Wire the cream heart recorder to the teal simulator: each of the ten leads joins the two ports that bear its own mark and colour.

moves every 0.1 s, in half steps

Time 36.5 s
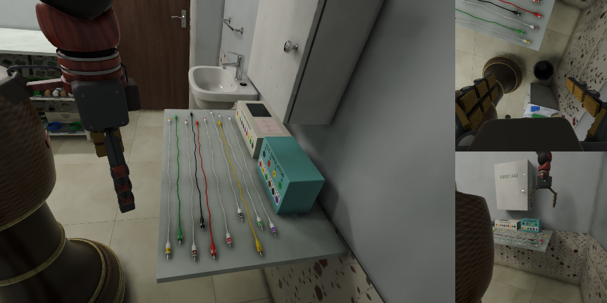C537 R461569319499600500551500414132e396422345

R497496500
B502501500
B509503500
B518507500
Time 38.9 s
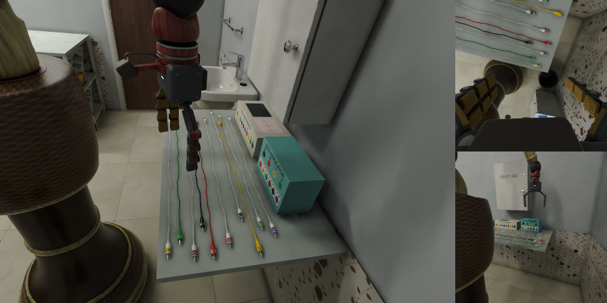C537 R481571345500600499544500410131e418422371

R476556486498560494500
R469572481498576494460
R465580479496586493460
R464582481496590493460
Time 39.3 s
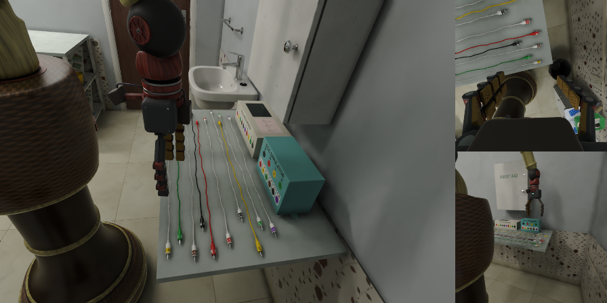C537 R476586341503600497492497400100e421428367

R464582481495592491460
R465582479495592491460
R465580479495590491460
R468582480496588493460
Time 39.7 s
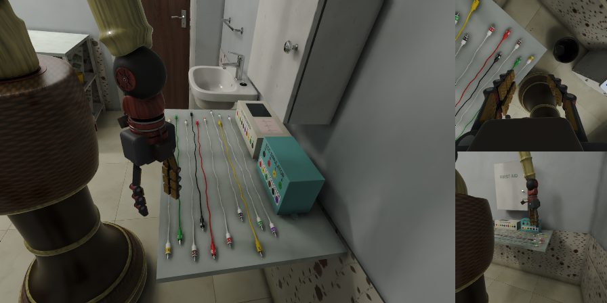C537 R469603337504600492434497425063e427438362

R480588482496586493467
R497596484496582493500
R514592489495568494500
R526578494496550495500
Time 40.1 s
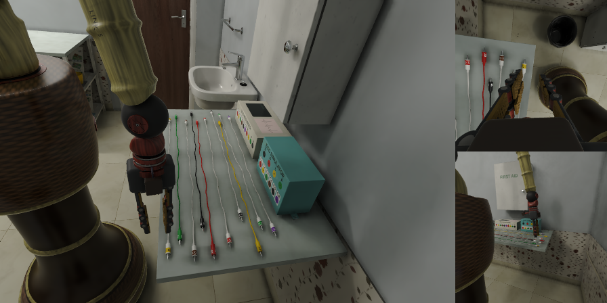C537 R470622334502599487405498468034e432455360

R527552499496532495500
R520534499497520497500
R510514500
hold
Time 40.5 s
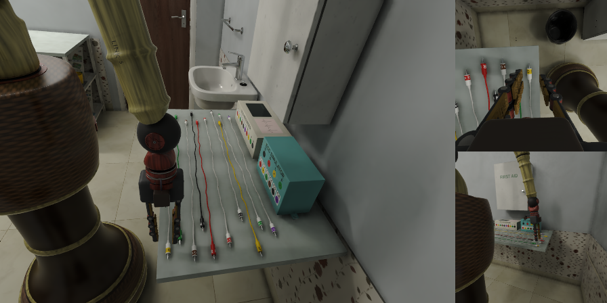C537 R474629334502599486402499481034e435464360

hold
hold
hold
R500498500
R498500501502500499485
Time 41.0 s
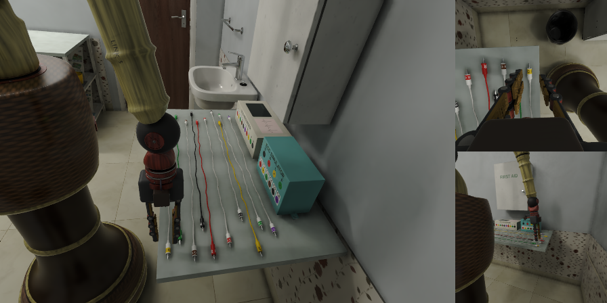C537 R474629334502599486402499480034e435464361

R498512504
R499526508
R499540511
R502544512
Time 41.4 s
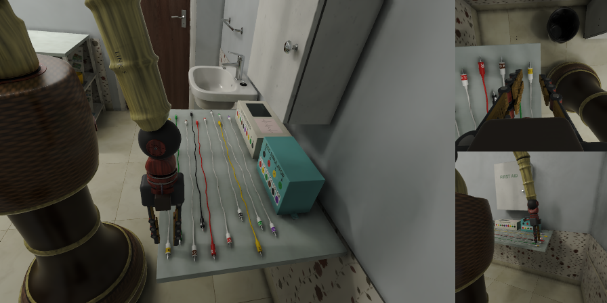C537 R474634335502599487402500480033e437469360

R499542508499500498500
R498534504
R497524503
R496516501
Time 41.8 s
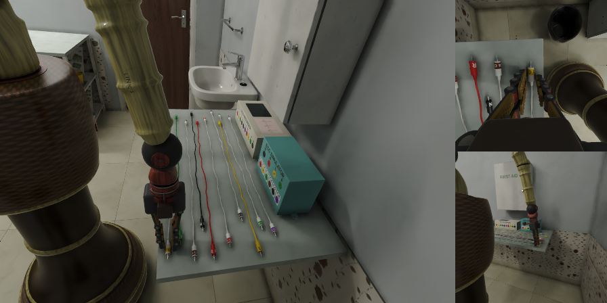C537 R475642336502599486402500480019e438476361

hold
R497502500500500500481
hold
hold
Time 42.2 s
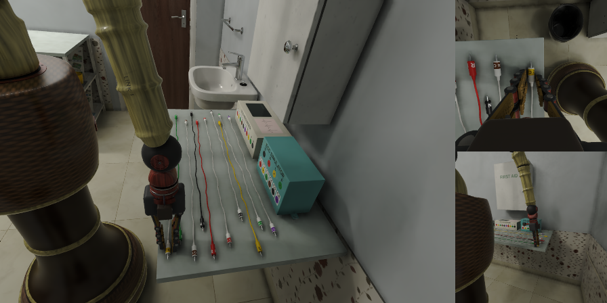C537 R475643336503599487402500480019e439477360

hold
hold
hold
hold
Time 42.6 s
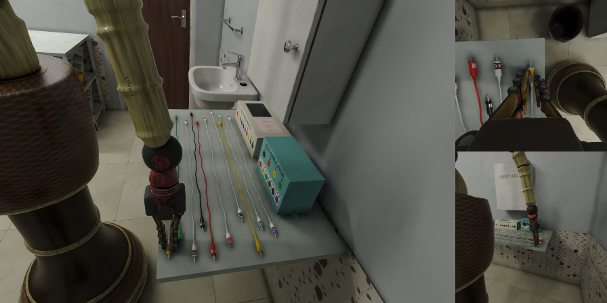C537 R475643336503599487402500480011e439477360

hold
hold
hold
R495474507498498501500
R500446518498494501500
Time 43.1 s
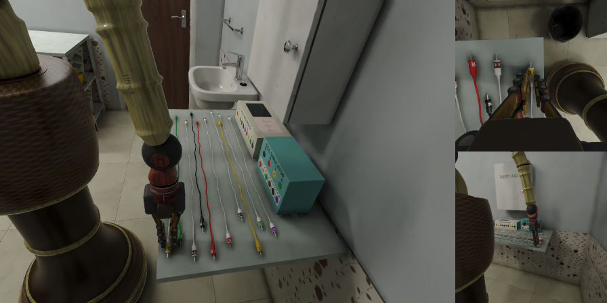C537 R475641337503599486402500479011e438476361

R523422544499478498500
R540422571500462500500
R563440593501446502500
R577462605501436502500
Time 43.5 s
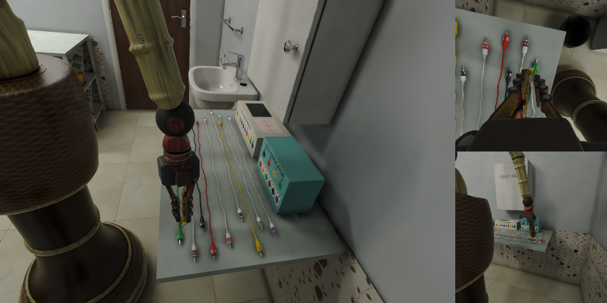C537 R484627351507599487412500453011e438464370

R584482610501430502500
R584492612503428500500
R582498614503426500500
R582498614502426499500
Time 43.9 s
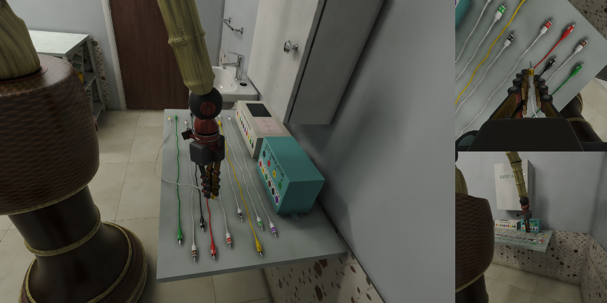C537 R501627373510599491445499417011e448463382

R582498614502426499500
R582498614503428497500
R581498612503430497500
R577500607502432499500
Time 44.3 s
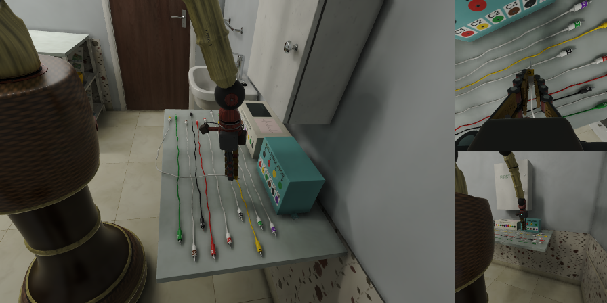C537 R518627395513599498490499400011e456466393

R569502591502442499500
R557508570502456499500
R545516546503472497500
R536522528503484497500
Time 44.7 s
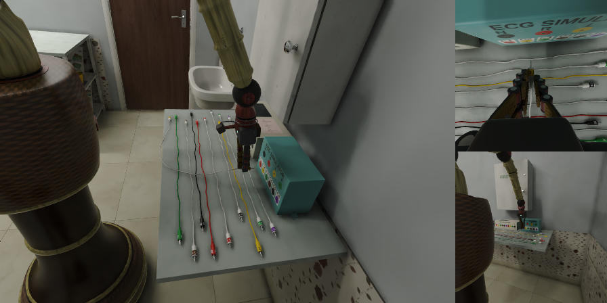C537 R529630407513599502517499402011e461473400

R528524516502492499500
R520520509
R509512505
R503502503
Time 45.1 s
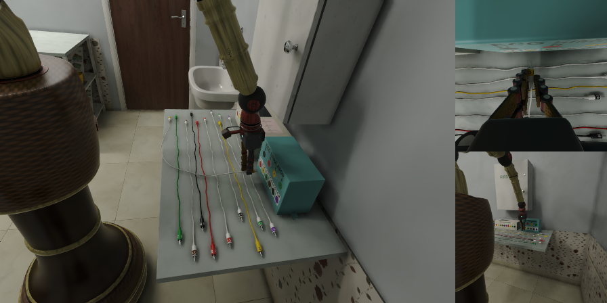C537 R533634409513599502520500402011e464479401

hold
hold
hold
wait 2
R497494500
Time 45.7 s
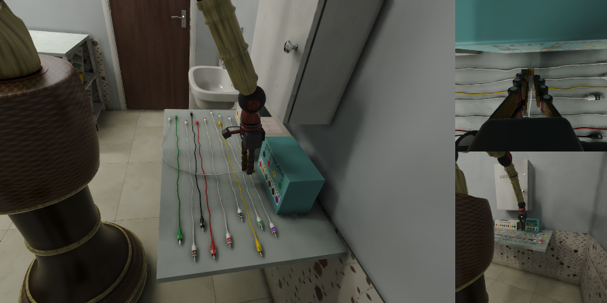C537 R534634409513599502520500402011e464480401

hold
hold
R496494501
hold
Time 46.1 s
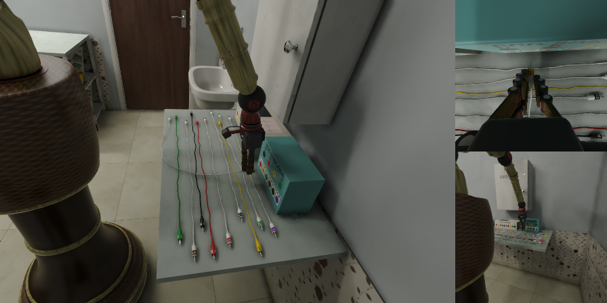C537 R533634409513599502520500402011e464479401

hold
hold
R499496498
R500492497500498500500
R504490499
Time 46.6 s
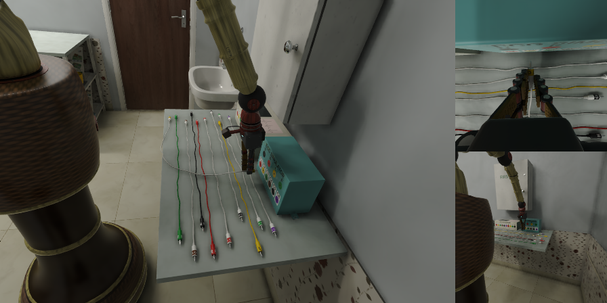C537 R533634408513599503520500402011e464479401

R508490501500498500500
R510494502
R507496502
R507496502
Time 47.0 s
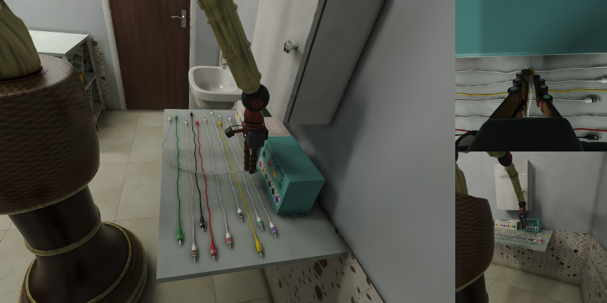C537 R536633409513599503521500402011e464480401

R504498502
R507496502
R505496503
R508494504
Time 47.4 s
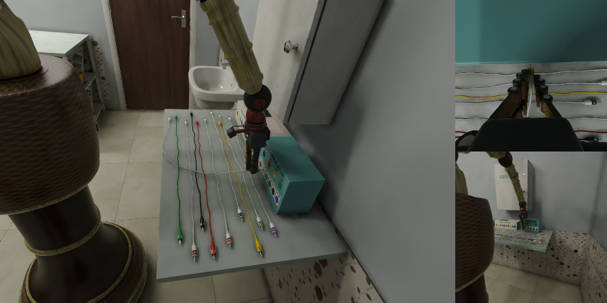C537 R537633409513599503521500402011e465481401

R507494502
R508494501500500497500
R508494501
R510492502
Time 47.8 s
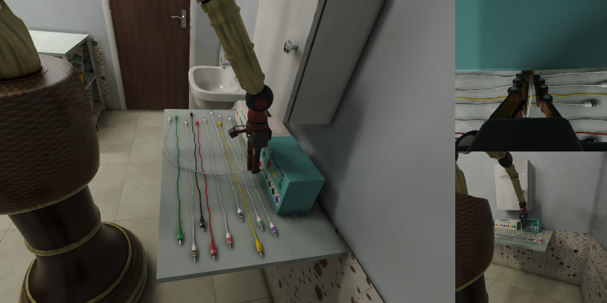C537 R539633409513599503521500402011e465482401

hold
hold
hold
hold
